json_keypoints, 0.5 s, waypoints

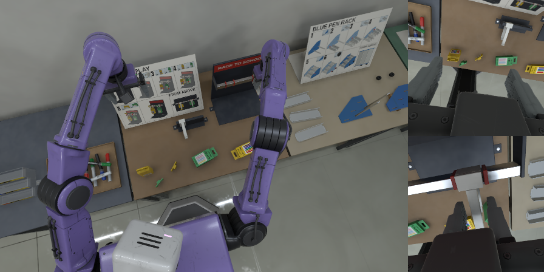R 575 -506 1057, 0 0 -100, 0 -100 0, 32. L 548 1 1268, 0 0 -100, 0 -100 0, 94. Base. Camera 154 -134 1919, 29 -8 -95, -27 -96 0
{"right": {"points": [575.7, -506.4, 1177.1, 575.4, -480.3, 1057.1, 575.5, -532.3, 1057.1]}, "left": {"points": [548.4, 0.8, 1387.9, 548.4, -56.2, 1267.9, 548.4, 57.8, 1267.9]}, "base": [0.0, 0.0, 0.000]}

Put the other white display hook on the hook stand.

{"right": {"points": [573.2, -487.6, 1205.0, 573.0, -461.5, 1085.0, 573.1, -513.5, 1085.0]}, "left": {"points": [548.5, 0.6, 1387.7, 548.5, -56.5, 1267.7, 548.5, 57.5, 1267.7]}, "base": [0.1, 0.0, 0.000]}
